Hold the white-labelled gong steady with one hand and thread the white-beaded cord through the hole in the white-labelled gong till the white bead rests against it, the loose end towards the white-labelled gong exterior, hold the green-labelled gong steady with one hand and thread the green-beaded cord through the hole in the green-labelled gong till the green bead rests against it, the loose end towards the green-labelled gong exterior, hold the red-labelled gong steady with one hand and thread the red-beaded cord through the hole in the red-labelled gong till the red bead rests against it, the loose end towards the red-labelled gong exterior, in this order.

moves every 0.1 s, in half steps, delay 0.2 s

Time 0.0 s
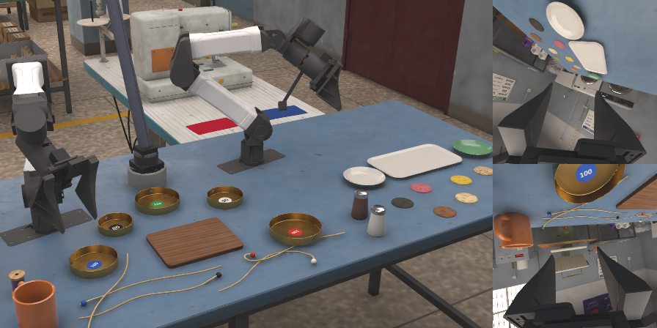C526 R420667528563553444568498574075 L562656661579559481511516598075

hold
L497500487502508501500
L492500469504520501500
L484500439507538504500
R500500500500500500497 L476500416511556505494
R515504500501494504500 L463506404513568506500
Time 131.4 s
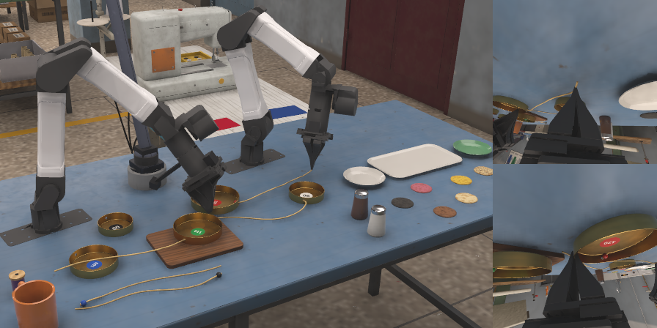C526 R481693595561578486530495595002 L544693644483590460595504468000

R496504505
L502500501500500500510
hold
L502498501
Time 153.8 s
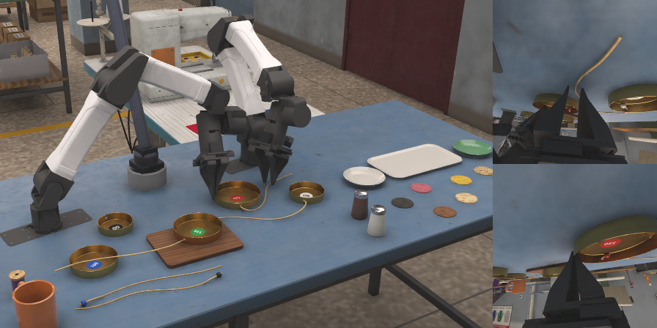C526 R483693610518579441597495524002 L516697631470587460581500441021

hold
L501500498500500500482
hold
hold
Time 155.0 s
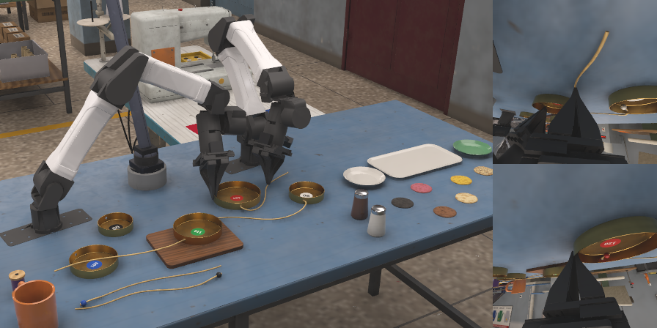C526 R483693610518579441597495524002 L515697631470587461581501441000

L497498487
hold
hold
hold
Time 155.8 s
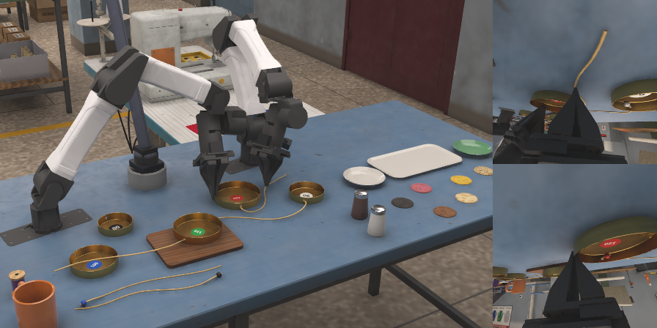C526 R483693610518579441597495524002 L514697627470587460581501441000

L496500486
L496500491
hold
hold
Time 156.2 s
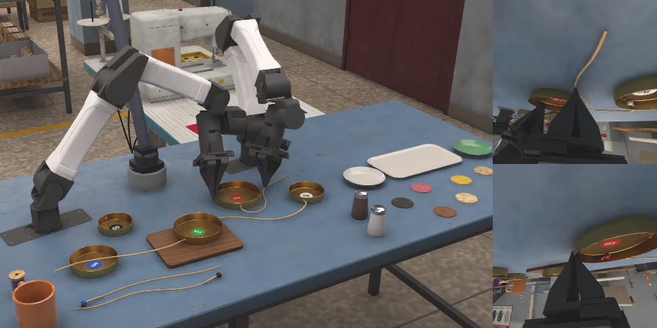C526 R483693610518579441597495524002 L513697625470587460581501441000

hold
R505502497501496496500 L504498499
R502500494501488496500 L508496500500504500500
R497500489501476498500 L513496504500508500500
R492498483500468500500 L519498507498512499500
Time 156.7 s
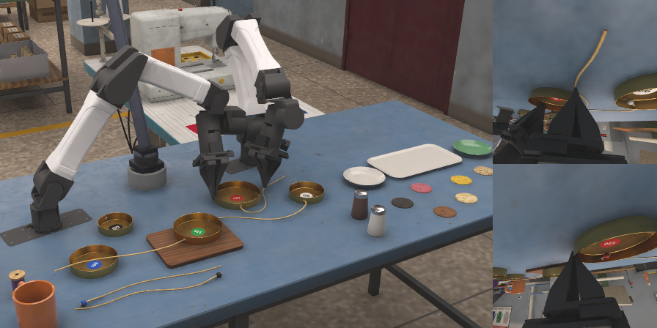C526 R484693610520579442597494525002 L513696625470587460581501441000

R489500480499464502500 L520500510498512499500
R489502480499464502500 L522502510500512500500
R490504483499470502500 L519504507500510500500
R491506487499476502500 L515504506500510500500
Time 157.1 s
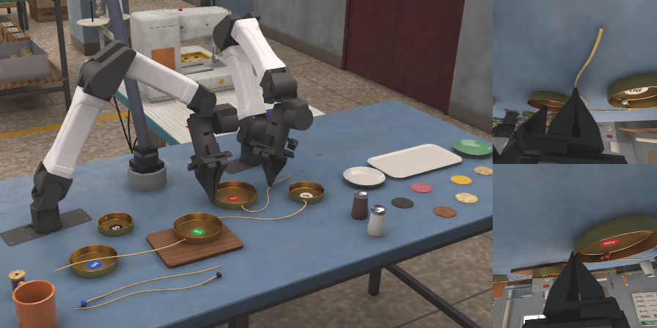C526 R483693607532578447590493543002 L517696626468587462576500435000

hold
L503502503500502500514
L500500500
hold
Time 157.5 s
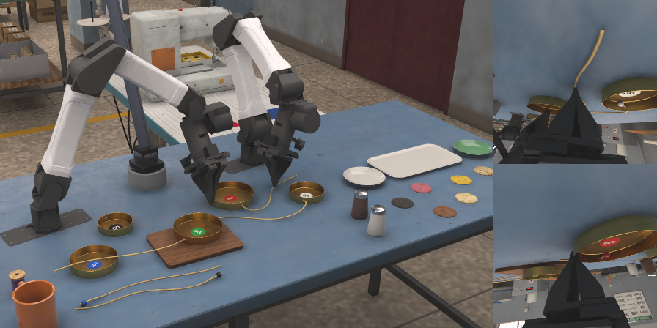C526 R482693605539578451583492555002 L519697628466587464573500432000

hold
L500500500499500502510
hold
R493504496 L501498502
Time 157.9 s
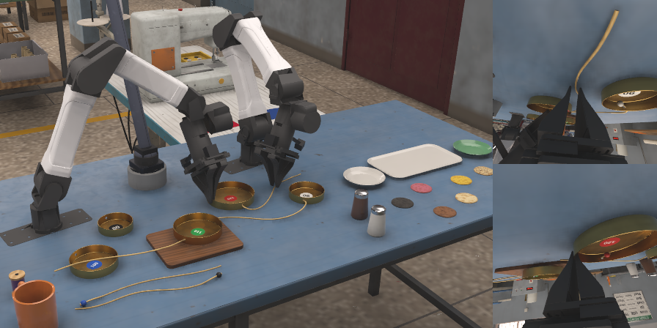C526 R482693605539578451583492555002 L519697628466587464573500432023

L505488505
L506476508
L506462510
L506456510
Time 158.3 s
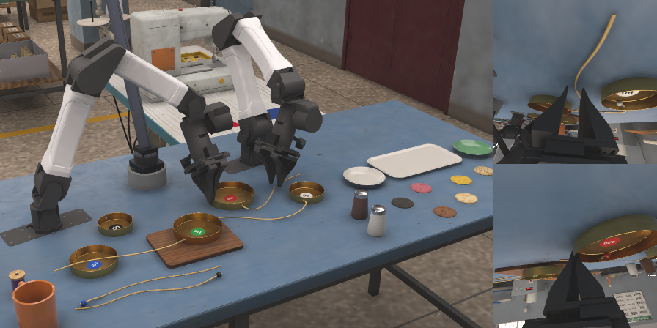C526 R482693605539578451583492555002 L520696628466587464573501432024

L504468507
L503484503
hold
hold
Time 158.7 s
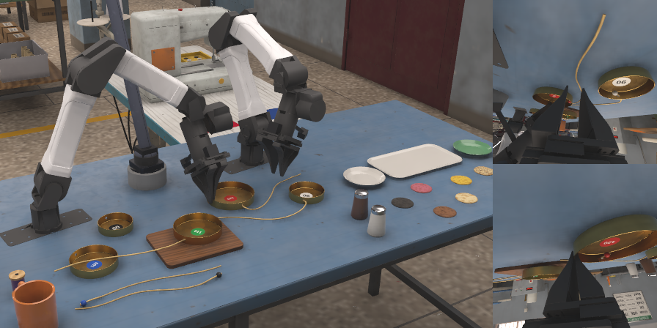C526 R482693605539578451583492555002 L521689630466587464573501432024

R492504498499498504520
R492500498
R496488499501500504500
R496472499501500502503
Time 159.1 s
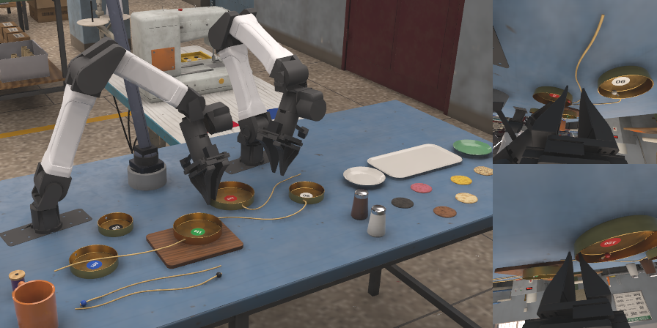C526 R482693605539578451583493555022 L521689630466587464573501432024

R491452487
R480436469499496502511 L499496498500500500505
R462428444498492501500 L504480495501488498500
R446428420498490501510 L513458489502474494521
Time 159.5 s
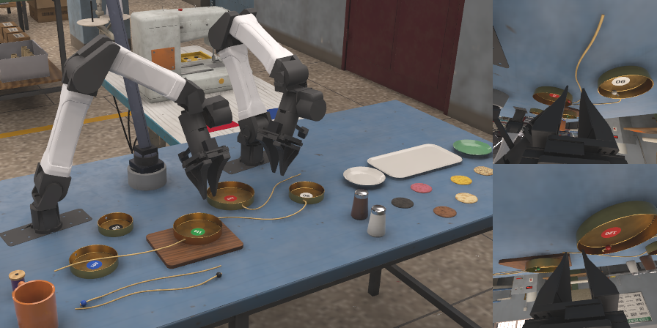C526 R481689604538579452583493555025 L521689630466587464573501432024

R438432410498490501500 L524430482503454490500
R442438411498490501504 L529410477505440489505
R452452426499492502500 L525418478505442491500
R463466446499494502500 L517438484502456492500
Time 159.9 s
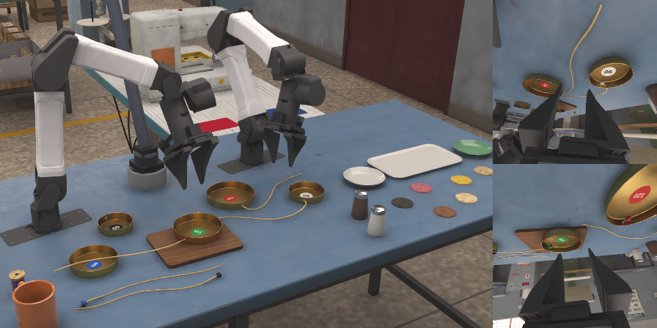C526 R471673588541578453580495560050 L524679627478588459586497448050

R477482471 L508466492502476494500
R489494487500498500500 L503484497501490498500
hold
hold
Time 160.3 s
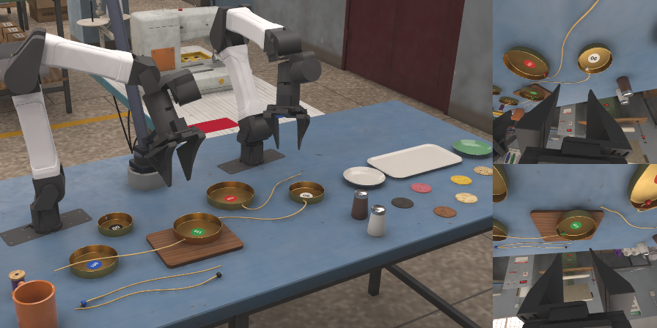C526 R466668580542578454578496563050 L527669625492590457595494471050

L500500500
hold
hold
hold
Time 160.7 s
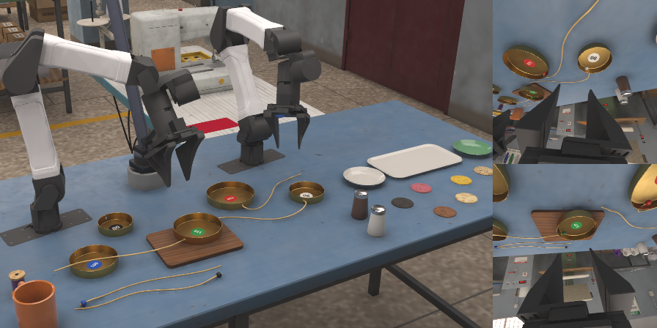C526 R465668579542578454578495563050 L527669624493590457596494472050

hold
hold
hold
hold
